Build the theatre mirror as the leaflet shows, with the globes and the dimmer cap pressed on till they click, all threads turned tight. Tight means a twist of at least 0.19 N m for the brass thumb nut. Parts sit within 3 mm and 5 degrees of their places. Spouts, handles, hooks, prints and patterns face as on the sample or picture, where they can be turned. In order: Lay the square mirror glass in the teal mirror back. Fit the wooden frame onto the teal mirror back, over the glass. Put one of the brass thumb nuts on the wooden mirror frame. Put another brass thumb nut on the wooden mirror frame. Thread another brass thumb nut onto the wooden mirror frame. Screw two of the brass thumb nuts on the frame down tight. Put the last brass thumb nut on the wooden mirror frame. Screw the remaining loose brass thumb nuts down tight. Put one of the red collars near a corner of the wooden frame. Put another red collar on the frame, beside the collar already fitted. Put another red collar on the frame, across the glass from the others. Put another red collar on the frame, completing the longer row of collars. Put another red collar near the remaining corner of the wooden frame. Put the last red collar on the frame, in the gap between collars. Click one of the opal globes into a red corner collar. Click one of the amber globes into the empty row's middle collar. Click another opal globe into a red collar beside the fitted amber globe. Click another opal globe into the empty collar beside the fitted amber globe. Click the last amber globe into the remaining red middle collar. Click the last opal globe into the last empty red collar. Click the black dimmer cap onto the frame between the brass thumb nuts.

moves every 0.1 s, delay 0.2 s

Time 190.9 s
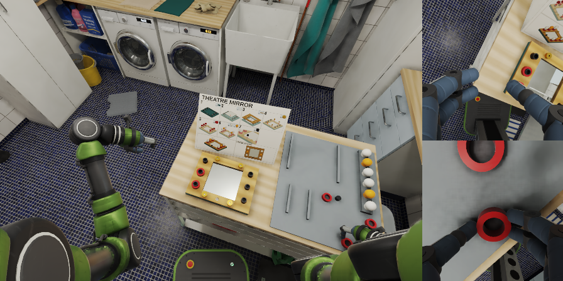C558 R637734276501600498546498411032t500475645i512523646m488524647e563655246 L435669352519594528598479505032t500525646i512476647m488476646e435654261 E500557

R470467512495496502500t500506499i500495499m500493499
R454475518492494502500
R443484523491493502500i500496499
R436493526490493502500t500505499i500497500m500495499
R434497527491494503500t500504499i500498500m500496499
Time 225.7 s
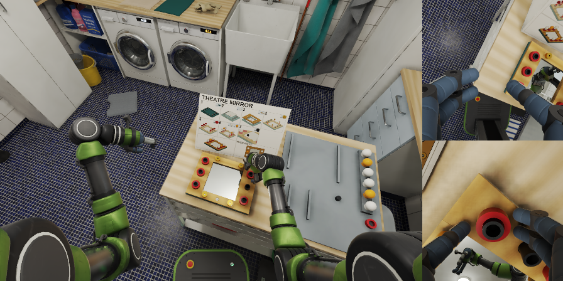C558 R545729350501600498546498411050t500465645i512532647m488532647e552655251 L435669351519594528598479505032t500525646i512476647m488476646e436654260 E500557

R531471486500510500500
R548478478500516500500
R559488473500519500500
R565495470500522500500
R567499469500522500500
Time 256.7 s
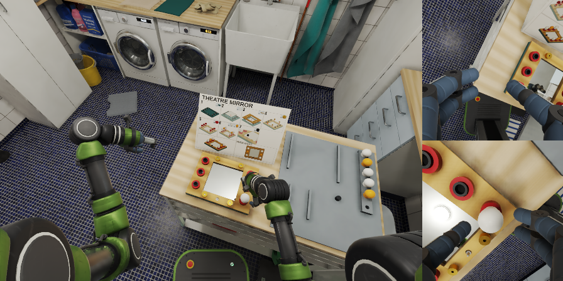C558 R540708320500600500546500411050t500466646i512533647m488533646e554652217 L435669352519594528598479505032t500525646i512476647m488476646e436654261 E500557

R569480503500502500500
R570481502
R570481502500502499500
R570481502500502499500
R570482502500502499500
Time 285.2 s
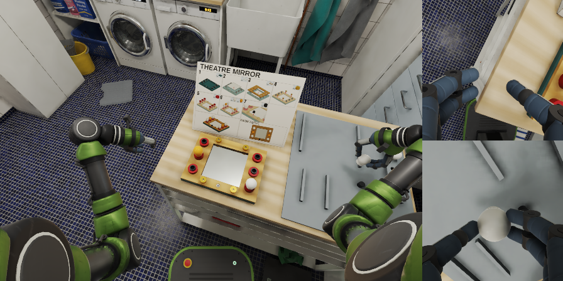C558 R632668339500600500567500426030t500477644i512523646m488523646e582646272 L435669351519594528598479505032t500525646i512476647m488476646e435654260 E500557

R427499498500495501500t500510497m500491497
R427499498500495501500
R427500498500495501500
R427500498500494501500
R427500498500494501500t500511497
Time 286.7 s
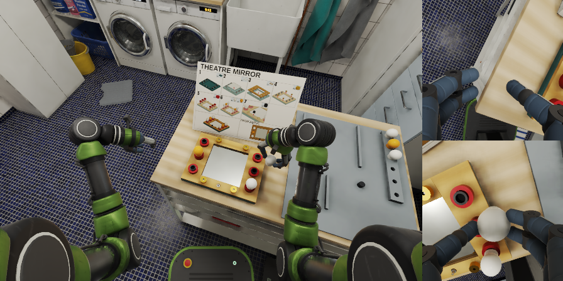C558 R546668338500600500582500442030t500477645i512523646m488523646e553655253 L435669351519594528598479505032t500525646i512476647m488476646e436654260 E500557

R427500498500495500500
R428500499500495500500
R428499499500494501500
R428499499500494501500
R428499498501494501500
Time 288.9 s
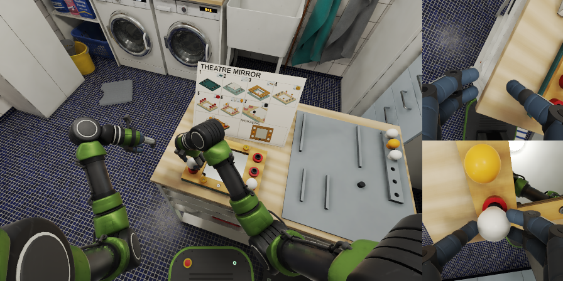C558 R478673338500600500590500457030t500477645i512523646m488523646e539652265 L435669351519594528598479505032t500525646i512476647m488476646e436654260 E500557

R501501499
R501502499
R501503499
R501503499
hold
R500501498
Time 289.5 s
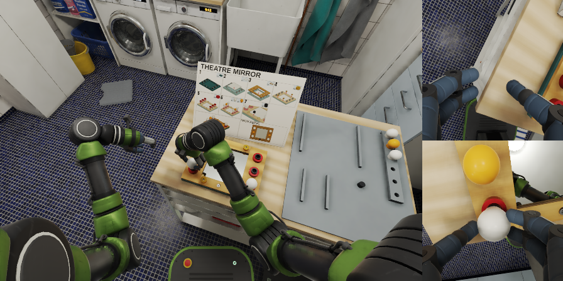C558 R479674338500600500590500457030t500477645i512523646m488523646e539652264 L435669351519594528598479505032t500525646i512476647m488476646e436654260 E500557

R501500498
R502500498
hold
R502500500
R501502500
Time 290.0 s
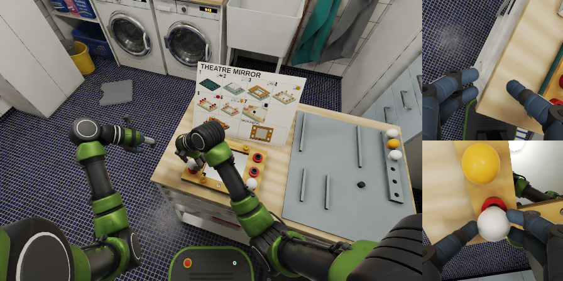C558 R479674337500600500590500457030t500477645i512523646m488523646e539652264 L435669351519594528598479505032t500525646i512476647m488476646e436654260 E500557

R500503499
R500503499
hold
hold
hold
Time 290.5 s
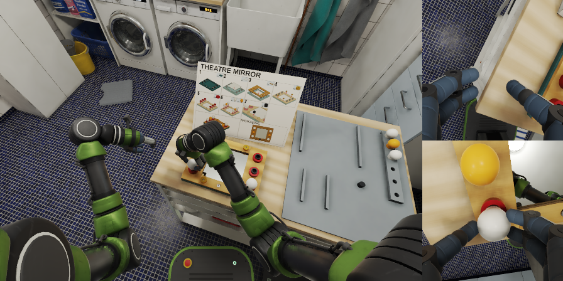C558 R479675337500600500590500457030t500477645i512523646m488523646e539652264 L435669351519594528598479505032t500525646i512476647m488476646e436654260 E500557

R501504499
R501508498
R501512498
R501512498
R502515498i500490498m500490498
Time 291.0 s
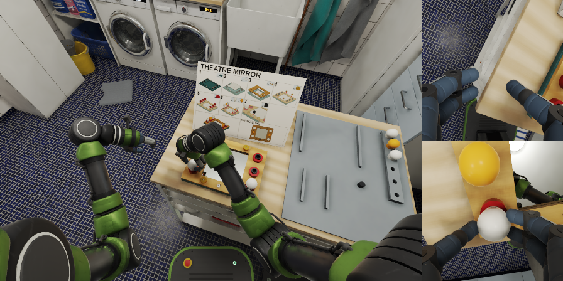C558 R479677337500600500590500457030t500477645i512523646m488523646e540653263 L435669351519594528598479505032t500525646i512476647m488476646e436654260 E500557

R502517497t500513496i500488497m500488497
R503518497t500516495m500487497
R503519497t500518494i500487497m500486497
Rt500520493i500485496m500485496
Rt500521492i500484496m500484495
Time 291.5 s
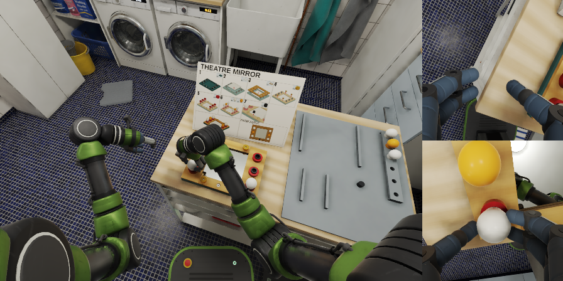C558 R478678338499600501590501457029t500477644i512523645m488523645e540653264 L435669352519594529598479505032t500525646i512476647m488476646e436654261 E500557

Rt500522492i500483496m500483496
Rt500523491i500482495m500482495
Rt500525490i500481494m500480494
Ri500480494
hold
R502512498t500526489
R502506498
R502503499t500527489i500479494m500479494
R501500499
R501497499
R501495499500500500500t500526490i500480494
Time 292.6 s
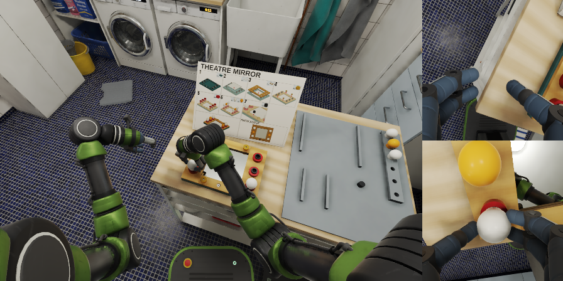C558 R479677338500600500591500458029t500477643i512523645m488522645e540653263 L435669352519594528598479505032t500525646i512476647m488476646e436654261 E500557

hold
Rt500524491i500482494m500481494
Rt500522491i500483494m500483494
Rt500520493i500485496m500485495
Rt500518494i500486496m500486496
Rt500517494i500487496m500487496
Rt500512496i500491497m500491497
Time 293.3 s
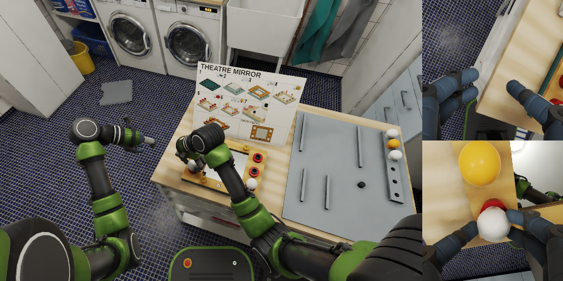C558 R479677337500600500591500458029t500477645i512523646m488522646e540653263 L435669351519594528598479505032t500525646i512476647m488476646e436654260 E500557

Rt500504499i500497499m500497499
Rt500499500i500501500m500501500
R501497499t500498500i500502500m500502500
Rt500497500i500503500m500503500
Rt500496500i500504500m500504500
Rt500493500i500507500m500508500
Rt500493500i500506500
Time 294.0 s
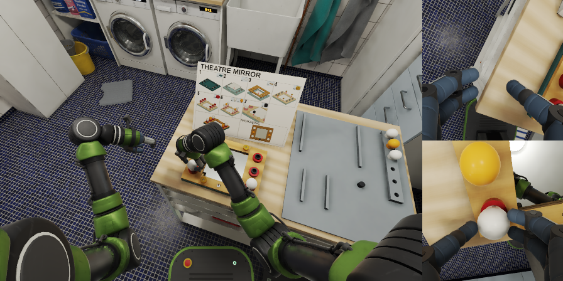C558 R479676337500600500591500458036t500473645i512526646m488526646e539653263 L435669351519594528598479505032t500525646i512476647m488476646e436654260 E500557

R501500499
hold
Rt500499501i500501500m500501500
hold
R501497499
R503488499
R508479500
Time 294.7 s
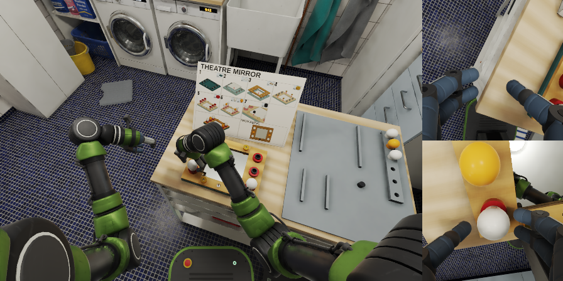C558 R479676337500600500591500458050t500466646i512532646m488533647e539653263 L435669351519594528598479505032t500525646i512476647m488476646e436654260 E500557

R526479501501502500500
R546485502501503499500
R563493503501505499500
R572497504502505499500
R575499504502505499500
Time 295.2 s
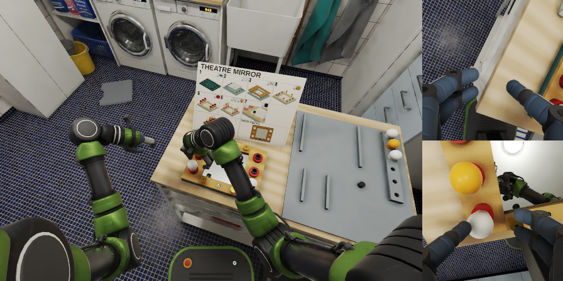C558 R490670338500600501589500455050t500466646i512532646m488533647e543653262 L435669351519594528598479505032t500525646i512476647m488476646e436654260 E500557

R576499504502505499500
R575499504502506498500
R575500504502506498500
R575500504502506498500
R576500504501505498500
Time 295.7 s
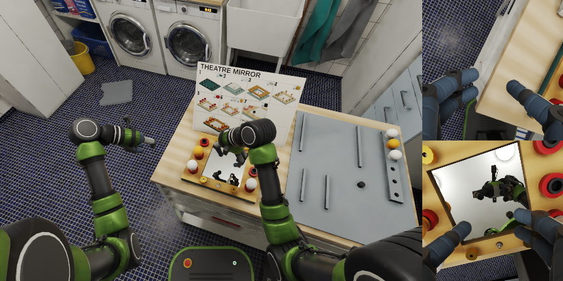C558 R519670341501600504586501448050t500466646i512532646m488533647e550655255 L435669351519594528598479505032t500525646i512476647m488476646e436654260 E500557

R576499504502505498500
R575499503502505498500
R575499504502506498500
R575500504501506498500
R575500504501506498500
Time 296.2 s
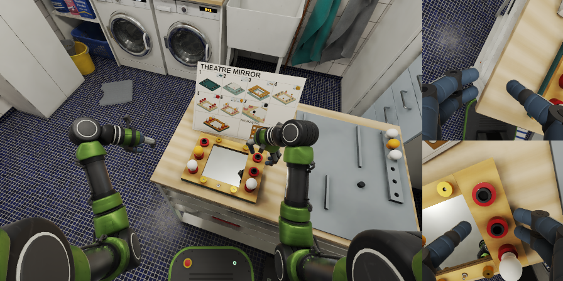C558 R549670343503600506582501442050t500466646i512532646m488533647e553655253 L435669351519594528598479505032t500525646i512476647m488476646e436654260 E500557

R575500504502505498500
R576499504502505498500
R575499504502506498500
R575499504501506498500
R575500504501506498500
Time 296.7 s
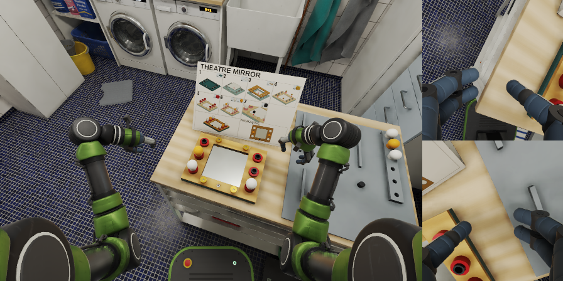C558 R579670345505600508577501436050t500466646i512532646m488533647e559654259 L435669351519594528598479505032t500525646i512476647m488476646e435654260 E500557

R575499504502506498500
R575499504502505498500
R575499504502505498500
R575499504501505497500
R575499504501506497500
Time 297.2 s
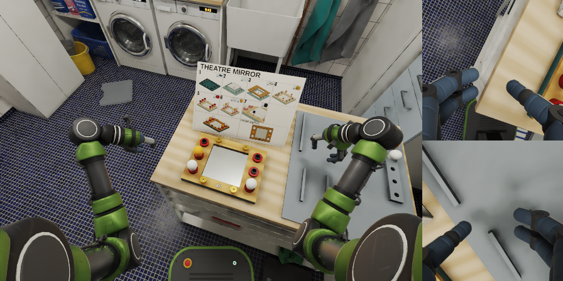C558 R609670347508599509572501431050t500466646i512532646m488533647e570651267 L435669351519594528598479505032t500525646i512476647m488476646e435654260 E500557

R575499504502506497500
R575499504502506498500
R574499504502506498500
R574498504502506498500
R574498504501506498500
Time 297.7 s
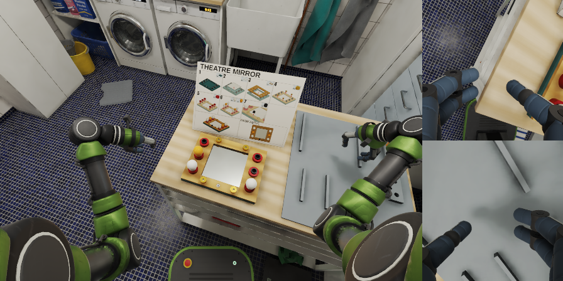C558 R639670349511599510567501425050t500466646i512532646m488533647e585644275 L435669351519594528598479505032t500525646i512476647m488476646e435654260 E500557

R575498504501505497500
R574498504501505497500
R572499503502505497500
R567500503502505498500
R555502502502504498500
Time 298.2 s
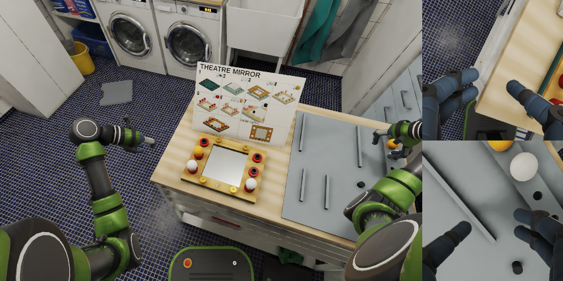C558 R668670352514598511561500421050t500466646i512532646m488533647e603631281 L434669351519594528598479505032t500525646i512476647m488476646e435654260 E500557

R539505501501503498500
R522504500
R510502500
hold
hold
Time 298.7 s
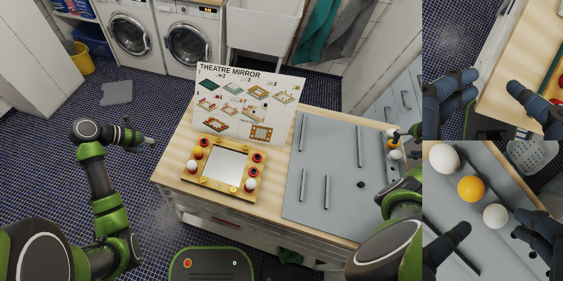C558 R684672352516598511558500418050t500466646i512532646m488533647e612621284 L434669351519594528598479505032t500525646i512476647m488476646e435654260 E500557

hold
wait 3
R497499498
hold
hold
R498498499
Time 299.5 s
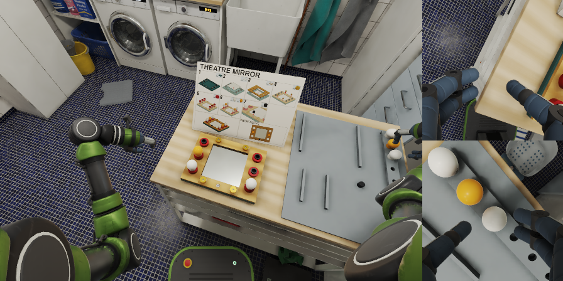C558 R684672352516598512558500418050t500466646i512532646m488533647e613621284 L434669351519594528598479505032t500525646i512476647m488476646e435654260 E500557

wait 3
R498505498
R498512498
R498520498
R498523498
R498522498
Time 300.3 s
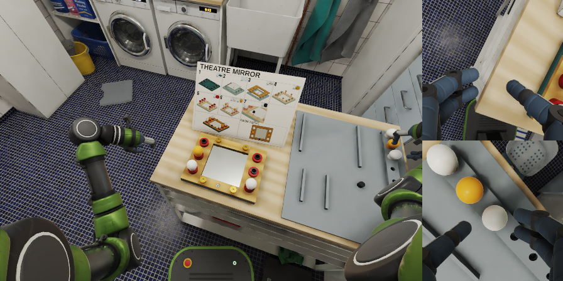C558 R684674352516598511558500418050t500466646i512532646m488533647e612621284 L434669351519594528598479505032t500525646i512476647m488476646e435654260 E500557

R499518499
R499511499
hold
R499501499
hold
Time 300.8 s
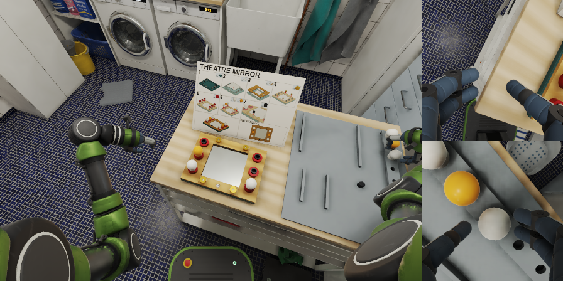C558 R684682352516598511558500418050t500466646i512532646m488533647e612621284 L434669351519594528598479505032t500525646i512476647m488476646e435654260 E500557

hold
hold
Rt500505500i500496500m500496500
Ri500490500m500490500
Rt500506500i500494500m500495500
Rt500506500i500496500m500495500
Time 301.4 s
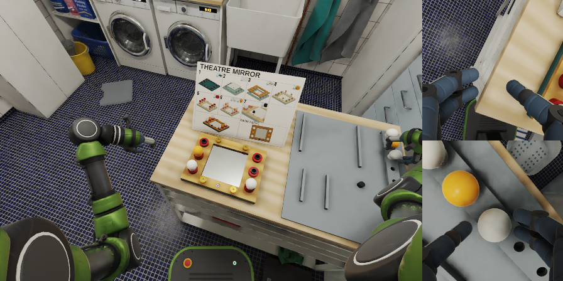C558 R684682352516598512558500418043t500469646i512529646m488529647e612621284 L434669351519594528598479505032t500525646i512476647m488476646e435654260 E500557

Rt500506500i500497500m500496500
Rt500508498i500494499m500493499
Rt500516494i500487496m500486496
Rt500516494
R499497499t500514495i500488497
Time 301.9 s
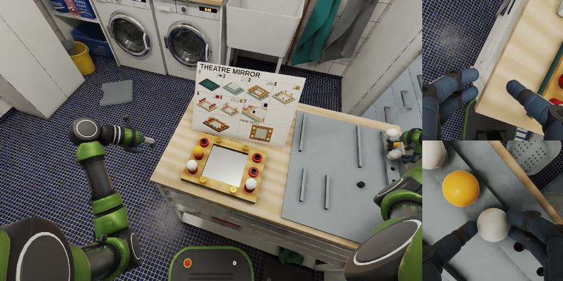C558 R684682352516598511558500418031t500476645i512523646m488524647e612621284 L434669351519594528598479505032t500525646i512476647m488476646e435654260 E500557

R499487499t500512497i500489498m500488497
R497475499t500511497i500490498
R487462500t500510497m500489497
R473456501500499500500t500510497i500491498m500490498
R455464503t500509498i500493498m500491498
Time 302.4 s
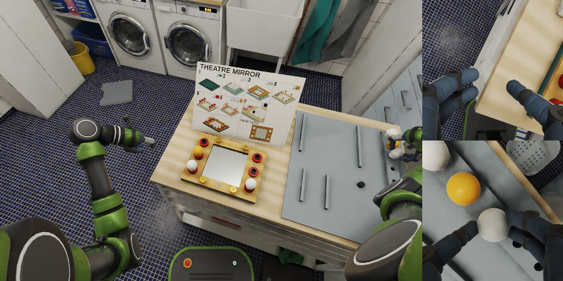C558 R683677352516598512558500418030t500476645i512523646m488523646e611623283 L434669351519594528598479505032t500525646i512476647m488476646e435654260 E500557

R440478504500498500500i500492498
R430490505500497500500t500508498i500493498
R426496505t500507498i500494498m500493498
R425498505500497501500t500506498
R425499505500497501500i500495498m500494498
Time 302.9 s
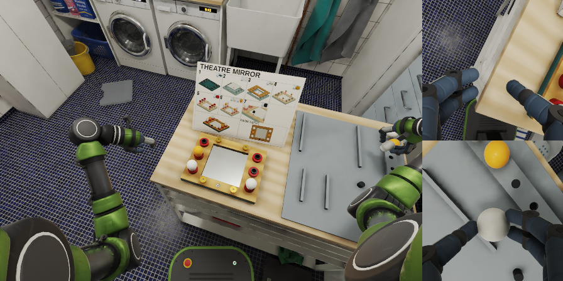C558 R661668354517598512560500420030t500476645i512523646m488523647e597635280 L434669351519594528598479505032t500525646i512476647m488476646e435654260 E500557

R425499505500497501500i500496499
R425499505500497500500t500507498i500495499
R425499505500497500500t500509498i500494499m500492498
R425499505500497500500t500510497i500493498
R425499505500497501500i500492498m500491498
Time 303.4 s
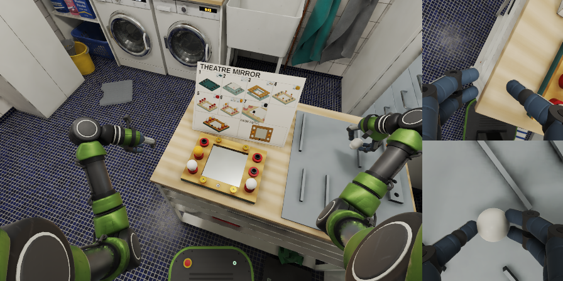C558 R632668357516598513563500422031t500475645i512523646m488523647e580645276 L435669351519594528598479505032t500525646i512476647m488476646e435654260 E500557

R425499505500497501500
R425499505500497501500t500509498i500493498
R425499505500497501500t500508498m500492498
R426499505500497500500
R426499505500497500500t500507498i500494498m500493498
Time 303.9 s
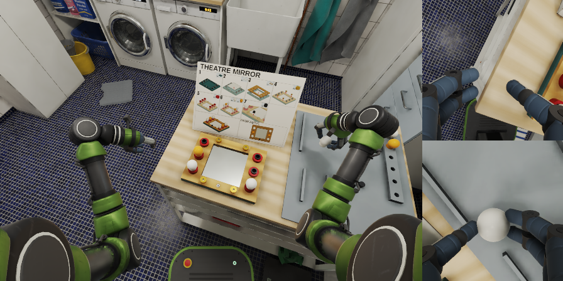C558 R602668359515598513566500425030t500476645i512522646m488523647e567650271 L435669351519594528598479505032t500525646i512476647m488476646e435654260 E500557

R426500504500497500500
R426500505500497501500
R426500505500497501500
R426499505500497501500
R426499505501497501500
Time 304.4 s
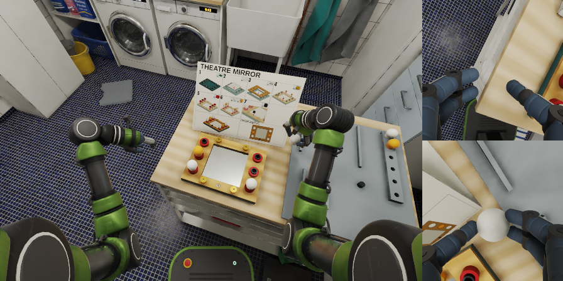C558 R573668362515598513569499427030t500475645i512522646m488523647e558652267 L435669351519594528598479505032t500525646i512476647m488476646e435654260 E500557

R426499505501497500500
R426499505501497500500
R426499505500497500500
R426499505500497501500
R426499505500497501500
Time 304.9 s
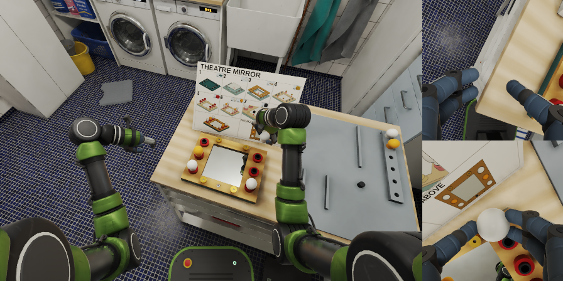C558 R544668364515598514572499430030t500475645i512522646m488523647e551653267 L435669351519594528598479505032t500525646i512476647m488476646e436654260 E500557

R426500505500497501500
R426500505500497501500
R426499505501497501500
R426499505501497501500
R429501505501497501500
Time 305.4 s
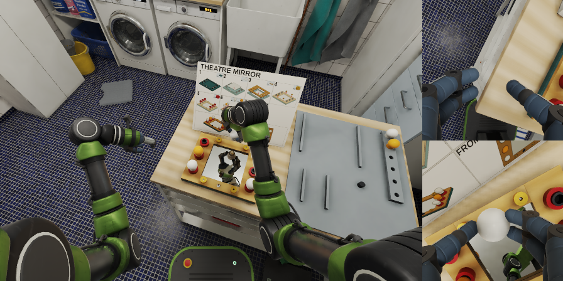C558 R514668366514598514574499433030t500475645i512522646m488523647e543651272 L435669351519594528598479505032t500525646i512476647m488476646e436654260 E500557

R434505504500497500500
R449511503
R466515501t500508498m500492497
R483513500
hold
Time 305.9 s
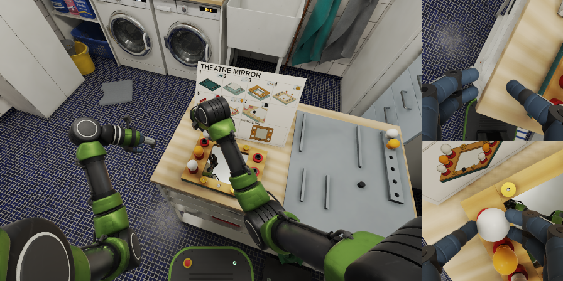C558 R491670368514598515576499435030t500475645i512522646m488523647e535647278 L435669351519594528598479505032t500525646i512476647m488476646e436654260 E500557

Rt500509498i500493498m500492498
Rt500510497m500491497
Ri500492498
hold
hold
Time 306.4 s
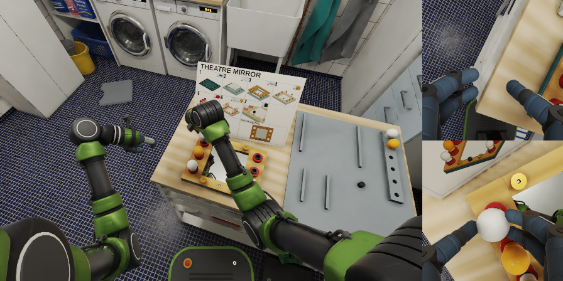C558 R488673368513598515576500436030t500476645i512522646m488523646e534647277 L435669351519594528598479505032t500525646i512476647m488476646e436654260 E500557

hold
R502499499
R503499499
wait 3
R501500499
R502501498
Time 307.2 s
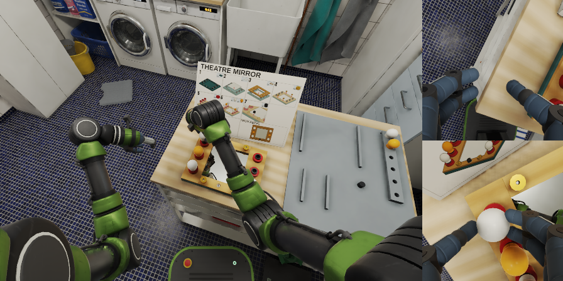C558 R489673368513598515576500436030t500476645i512522646m488523646e534647277 L435669351519594528598479505032t500525646i512476647m488476646e436654260 E500557

R502502498
R501502498
R501502499
R500503500
R500502499
R500501498
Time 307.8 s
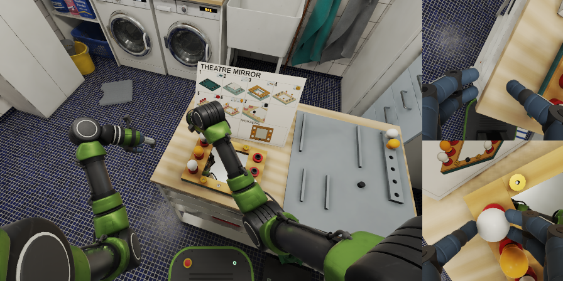C558 R489674368513598515576500436030t500476645i512522646m488523646e534648277 L435669351519594528598479505032t500525646i512476647m488476646e436654260 E500557

hold
R502499498
hold
R502500500
R501502500
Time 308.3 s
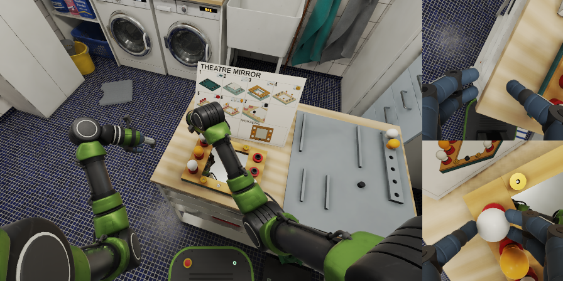C558 R489674368513598515576500436030t500476645i512522646m488523646e535648276 L435669351519594528598479505032t500525646i512476647m488476646e436654260 E500557

R500504500
R500503499
hold
hold
hold
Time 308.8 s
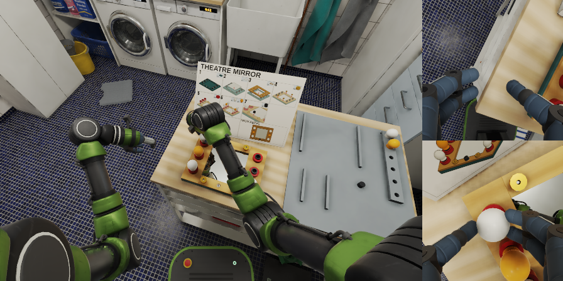C558 R489675368513598515576499436030t500476645i512522646m488523646e535648276 L435669351519594528598479505032t500525646i512476647m488476646e436654260 E500557

R501503499
R501508499
R501512498
R502513498
R502515497
R502517497t500512497i500490497m500489497
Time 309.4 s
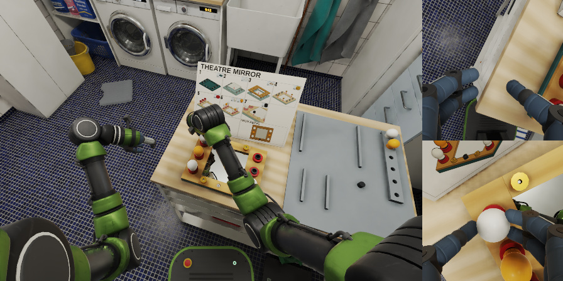C558 R489677369513598516576500436030t500476645i512522646m488523646e535648276 L435669351519594529598479505032t500525646i512476647m488476646e436654260 E500557

R502518497t500516495i500489497m500488497
R502519497t500519494i500486497m500485497
Rt500520493i500485496m500484496
Rt500521492i500484495m500483495
R503517497498500500500i500483496
